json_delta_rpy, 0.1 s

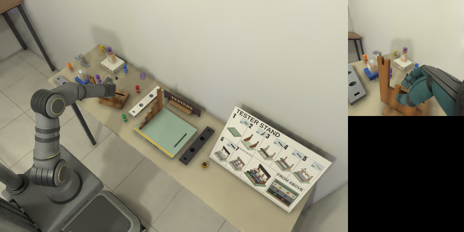R 516 259 128, -20 54 -82, 94 35 0, 23, tips 13 22 104, 17 57 106, 4 57 105. Base. Camera 63 -589 1171, 44 36 -83, 64 -77 0

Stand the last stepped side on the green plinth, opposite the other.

{"arm": {"position": {"x": -0.3, "y": 2.5, "z": -7.2}, "grip": 0.24, "thumb": {"thumb_x": -1.0, "thumb_y": -2.7, "thumb_z": 0.0}, "index": {"index_x": 0.0, "index_y": 1.8, "index_z": 1.0}}}
